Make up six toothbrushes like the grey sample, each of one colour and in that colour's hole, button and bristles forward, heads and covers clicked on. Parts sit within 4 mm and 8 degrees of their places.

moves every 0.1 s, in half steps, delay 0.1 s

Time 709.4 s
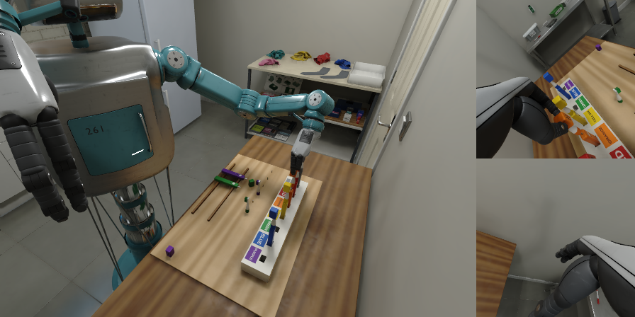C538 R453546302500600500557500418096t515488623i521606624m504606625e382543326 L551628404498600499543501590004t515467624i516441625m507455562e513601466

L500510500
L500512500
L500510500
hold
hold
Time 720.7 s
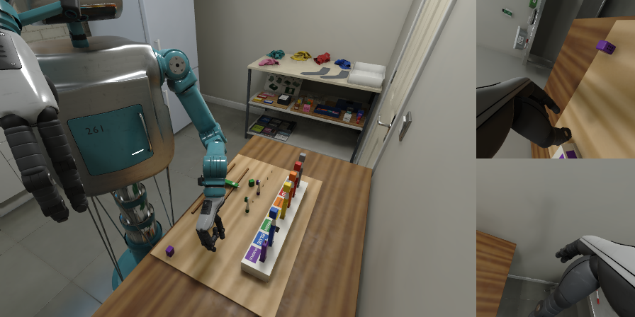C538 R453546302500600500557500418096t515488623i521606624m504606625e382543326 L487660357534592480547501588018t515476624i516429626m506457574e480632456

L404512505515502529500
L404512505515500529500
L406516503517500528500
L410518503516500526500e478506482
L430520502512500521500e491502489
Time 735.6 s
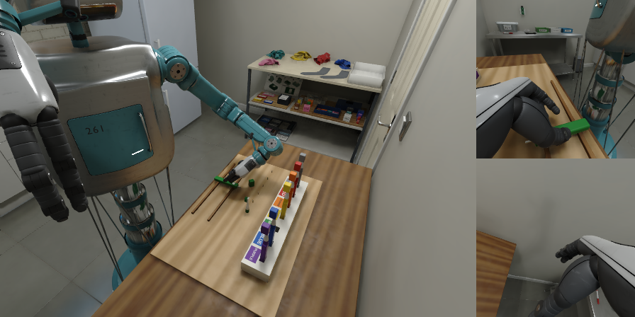C538 R453546302500600500557500418096t515488623i521606624m504606625e382542326 L496669440440573531546500589017t515476624i515430626m507457574e490617492

hold
hold
L499514498
L499530498501502502500t500497500i500504500
L499536498t500495500i500507500
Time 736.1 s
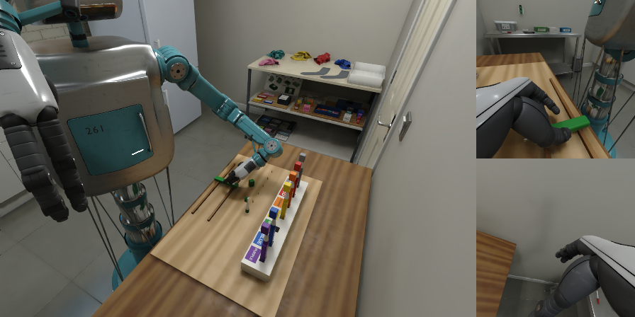C538 R453546302500600500557500418096t515488623i521606624m504606625e382542326 L496672440440573532547500589016t515475624i515431626m507457574e490618491

L500532500
L498518501t500496500i501507500
L498502501499500498500t500496500i501507500
L499482498497500492500t500498500i500504499
L501464494494500487500t501492498i501509497m500499499
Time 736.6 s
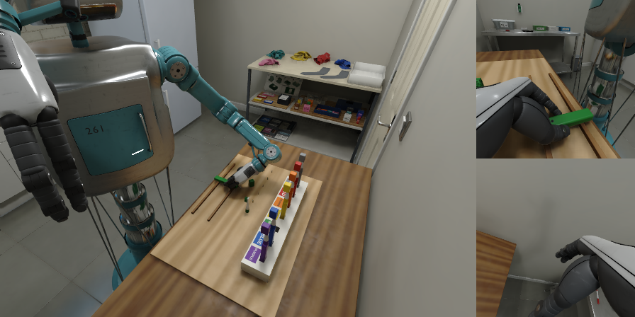C538 R453546302500600500557500418096t515488623i521606624m504606625e382542326 L495676440440573532547500588009t515471625i515438627m507457574e490619489

L502446480488500479500t502485495i503514494m500500497
L505436468485500471500t502483494i503516494
L511438456482500468500t502482494i503517494m500500497
L516444449481500467500m500500497
L519450444481500467500m500500497
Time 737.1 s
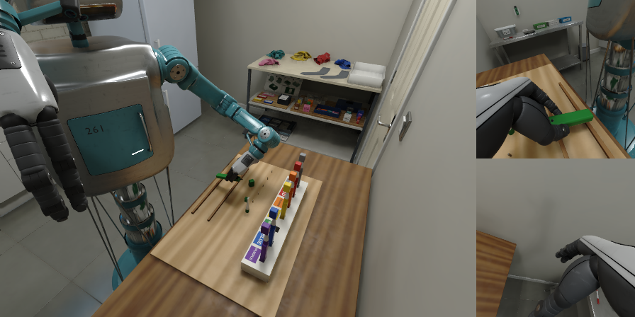C538 R453546302500600500557500418096t515488623i521606624m504606625e382542326 L498662431460589522547500588007t515470624i516439626m507457570e489615497

L522456441483500465500m500500497
L525460442483498465500
L528464442481500467500t502483495m500500497
L532468441481500467500
L534472440481500467500m500500497
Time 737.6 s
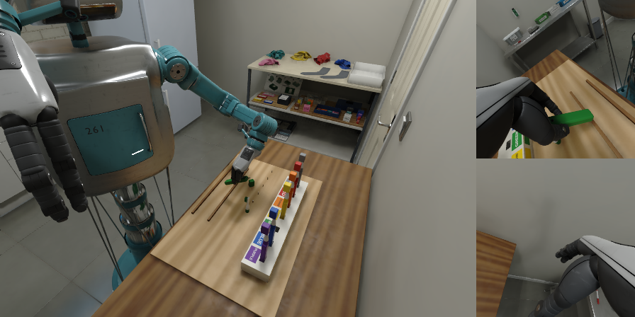C538 R453546302500600500557500418096t515488623i521606624m504606625e382542326 L506651414493600504547499588007t515470624i516440626m507457565e493614494

L534476440481500467500
L537480440483500465500
L538484442483500465500m500499499
L541488442480500465500e500516472
L544494442480500465500e495520471
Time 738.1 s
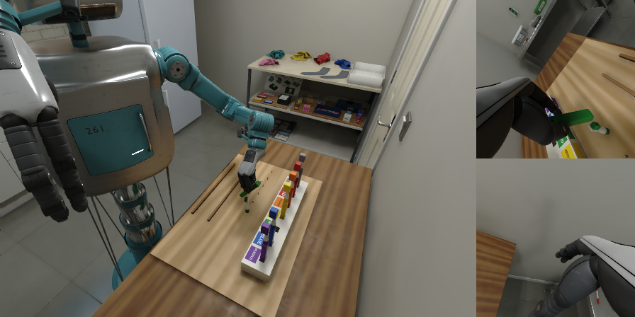C538 R453546302500600500557500418096t515488623i521606624m504606625e382543326 L518646397524596488547500588007t515470624i516440626m507456563e495616487

L545498444483500465500e494520469
L546506445483500465500
L547516447480500465500
L547528453480500465500
L543538461484500467500
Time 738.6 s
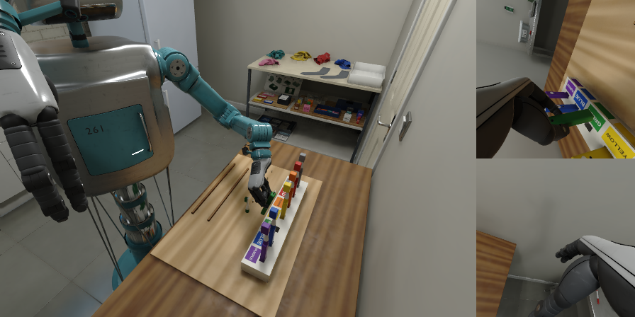C538 R453546302500600500557500418096t515488623i521606624m504606625e382543326 L531648382552581472547500588007t515470624i516440626m507456563e492622479

L532540472486500473500
L520534484489500480500
L511520494494500489500
hold
L500502500
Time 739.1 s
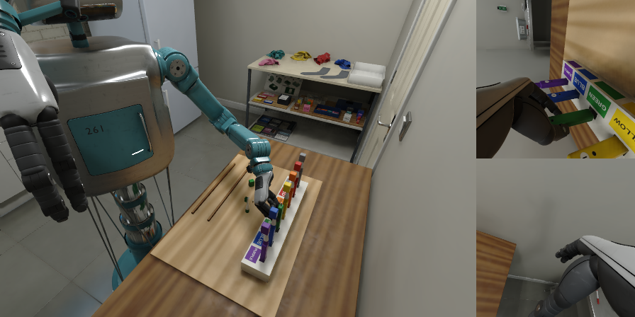C538 R453546302500600500557500418096t515488623i521606624m504606625e382543326 L537654378564570466547500588007t515470624i516440626m507456563e489625478

hold
Lt503483495
L500502500496498501500
L500504500490498503500
L500508500
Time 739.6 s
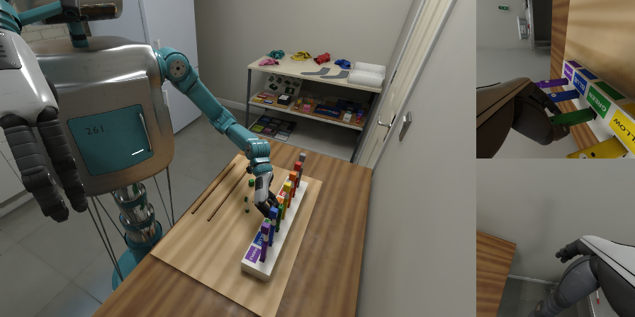C538 R453546302500600500557500418096t515488623i521606624m504606625e382543326 L536654377563569465546503589007t516470624i516440626m507456563e488625478

L500510500
L500512500
L498512501
L498508501
hold
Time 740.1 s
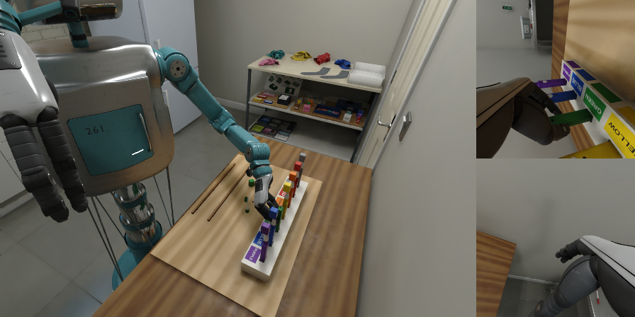C538 R453546302500600500557500418096t515488623i521606624m504606625e382543326 L536657378563569464546505589007t516470624i516440626m507456563e487625479

hold
L500514500
L500526500
L500528500
L500522500t502487497i501513496
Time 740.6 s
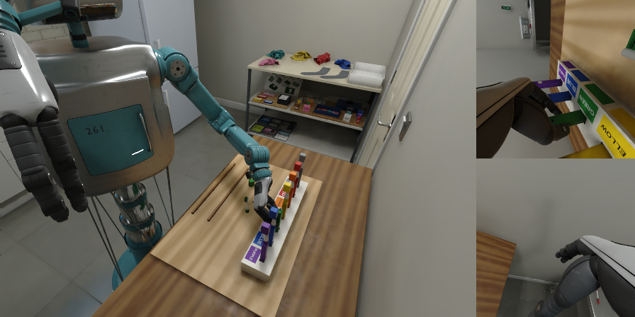C538 R453546302500600500557500418096t515488623i521606624m504606625e382543326 L536661378563569464546504589007t516470624i516440626m507456563e487626478

Lt500496499i500504499
L500504500t500501500i500499500
Lt500501500
Lt500502500i500498500
Li500498500
Lt500502500
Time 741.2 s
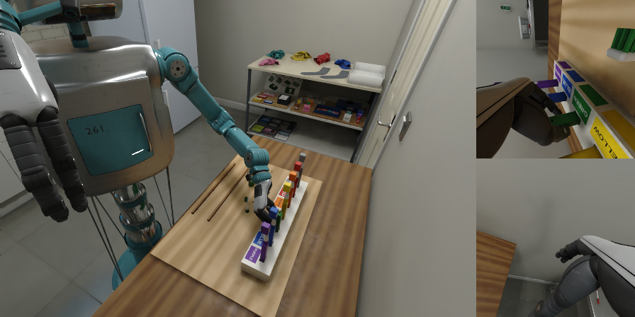C538 R453546302500600500557500418096t515488623i521606624m504606625e382543326 L536663377563569464546504589012t516473624i516436626m507456563e486626478

Lt500501500i500498500m500500502
L497498500i500497500m500501506
L488490507501494507500t500501500i500496500m500502507
L472478517501488514500i499497499m499501507
L458462531501482520500m499500505e458518515
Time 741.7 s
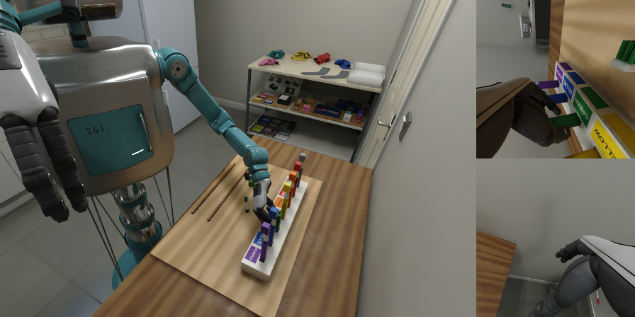C538 R453546302500600500557500418096t515488623i521606624m504606625e382543326 L534661379561572467542506590014t516474624i516432626m507457570e484627479

L451454544501476524500m500499503
L455454559504472527500m500499502
L464460567504472527500
L477472577502472529500m500500501
L488486584502472529500m500500501e465494543
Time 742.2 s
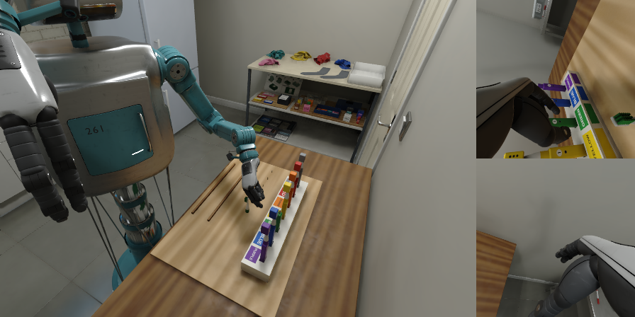C538 R453546302500600500557500418096t515488623i521606624m504606625e382543326 L523651393550585480520511597015t515474624i515431625m506456573e475629486

L497498589502472529500e467492542
L504508589502472529500e470488542
L507516589502472529500e471486541
L506522587504472527500e469486535
L504530586504472527500e466488532
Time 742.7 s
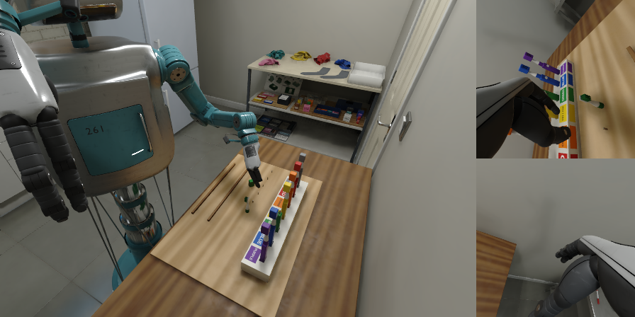C538 R453546302500600500557500418096t515488623i521606624m504606625e382543326 L523653417529595492492511599015t515474624i515431625m506457574e466627497

L500536584502474529500e467488526
L498544578502474529500
L496548569504474527500
L496548549505478522500
L497540528502484516500
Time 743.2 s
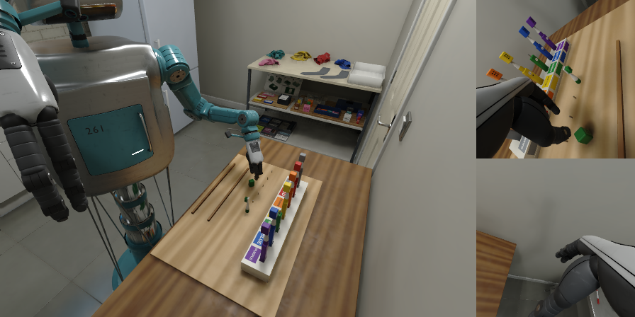C538 R453546302500600500557500418096t515488623i521606624m504606625e382543326 L521665439503600499465502594015t515474624i515431625m506457574e457624504

L499524511502492509500
hold
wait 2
L500500500
L500502500
L500516500
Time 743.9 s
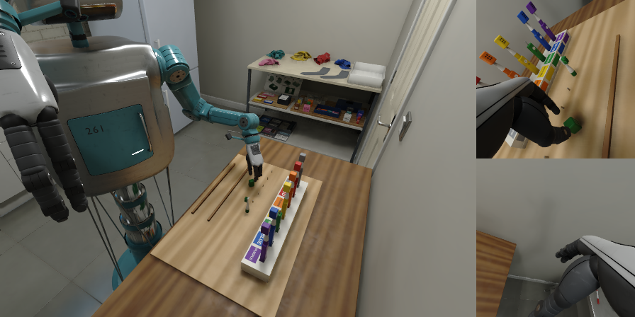C538 R453546302500600500557500418096t515488623i521606624m504606625e382543326 L521668440499600500462500592015t515474624i515431625m506457574e456624504

L498530501499498498500t500498500i500501500
L500534500t500495500i500504500
L498532501
L500520500t500496500i500504500
Lt499496500i500504500
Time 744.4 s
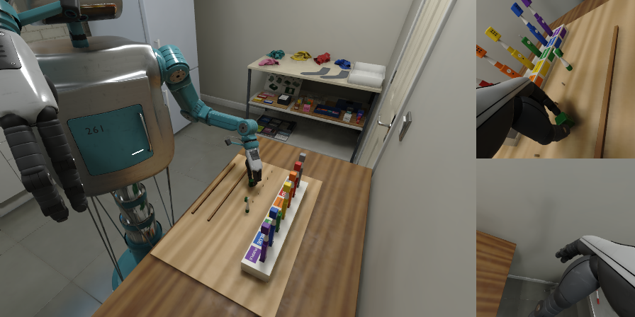C538 R453546302500600500557500418096t515488623i521606624m504606625e382543326 L521675440500600499461500592009t516469624i515435625m506457574e454625503

Li500504500
L500498500t499496500i500504500
L502486499502506499500t501494498i501506498
L501470494502512499500t503479492i504520492m500500497
L498458484500520500500t504467484i506532484
